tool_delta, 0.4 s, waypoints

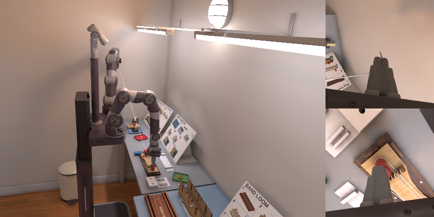R -1 911 1423, 1 100 0, -98 1 22, 0. L -421 374 2245, -5 74 67, -12 -67 73, 0. Base. Camera 992, 2 32 95, 100 -7 0

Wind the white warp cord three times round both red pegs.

R498502505499499500501 L525570445476505504501 B500500500
